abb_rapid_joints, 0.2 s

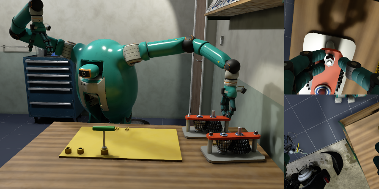R joints 107 72 -46 115 126 -115 -11, 314 -198 402, 0 0 -100, 0 100 0, 126, tips 0 -75 146, 12 74 147, -12 74 147. L joints 106 130 -133 64 -63 70 -22, 84 790 110, 0 0 -100, 84 55 0, 19, tips 0 18 145, 12 -17 146, -12 -17 146. Torso joints 479. Base. Camera 1347 933 507, -87 -42 -24, -44 90 1
T_ROB_R: MoveAbsJ [106.9,71.9,-46.1,114.6,126.1,-115.0,-10.6], vmax, fine, tool0;
T_ROB_R: g_MoveTo 126.1;
T_ROB_R: Set_thumb [0.0,-74.9,145.6];
T_ROB_R: Set_index [11.5,73.6,146.7];
T_ROB_R: Set_middle [-11.5,73.6,146.7];
T_ROB_L: MoveAbsJ [105.6,130.1,-133.0,64.0,-63.1,69.5,-22.0], vmax, fine, tool0;
T_ROB_L: g_MoveTo 18.7;
T_ROB_L: Set_thumb [0.0,18.5,145.4];
T_ROB_L: Set_index [11.5,-17.2,146.2];
T_ROB_L: Set_middle [-11.5,-17.5,146.4];
Set_torso [479.3];
Set_base [0.0,0.0,0.0];

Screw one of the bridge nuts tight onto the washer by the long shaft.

T_ROB_R: MoveAbsJ [106.8,71.8,-46.2,114.6,126.0,-115.0,-10.7], vmax, fine, tool0;
T_ROB_L: MoveAbsJ [102.4,129.1,-132.7,64.0,-60.3,68.1,6.0], vmax, fine, tool0;
T_ROB_L: g_MoveTo 18.3;
T_ROB_L: Set_thumb [0.0,18.0,146.1];
T_ROB_L: Set_index [11.5,-17.9,146.1];
T_ROB_L: Set_middle [-11.5,-17.3,146.8];
Set_base [-0.1,0.2,0.0];
